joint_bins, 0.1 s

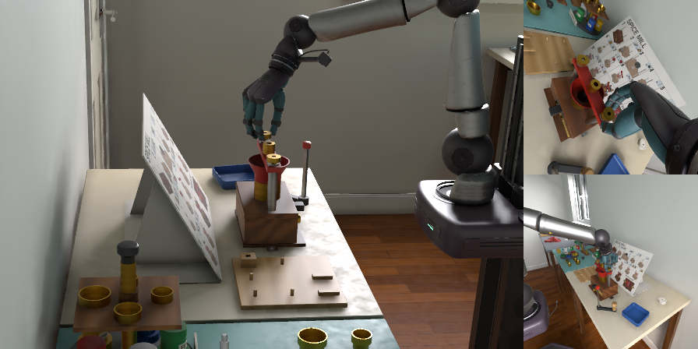R joints 31 10 13 98 34 55 -72, 513 -51 204, 0 0 -100, 79 61 0, 30, tips 15 24 125, 24 68 125, 6 69 125, -10 41 66, -22 39 60. Torso joints 559. Base. Camera 776 1777 801, -13 -93 -35, -99 12 4

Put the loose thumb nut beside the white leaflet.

128 128 128 128 128 128 128 60 128 130 128 128 128 128 128 126 128 128 128 128 128 128 128 128 128 128 128
